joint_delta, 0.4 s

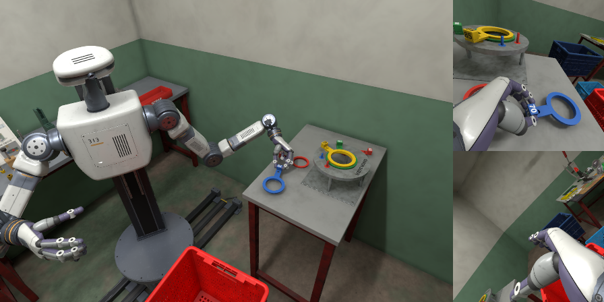R joints 36 41 -15 121 -99 45 -107, 523 -91 1113, -3 100 -7, 100 3 7, 96, tips 15 -12 123, 21 106 124, 4 106 125, -13 107 122, -28 104 102. L joints -6 27 85 89 68 -98 -3, 265 648 800, 50 -56 -66, -74 -67 0, 18, tips 15 -29 124, 24 -62 125, 5 -62 125, -9 -40 61, -20 -38 55. Torso joints 591. Base. Camera 1060 117 1653, -74 26 -62, 38 92 -7

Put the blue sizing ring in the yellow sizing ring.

R500500500500501500500500 L501543502479536491545485t503469487i498514494m500516493r500500500l501500500 B500500500
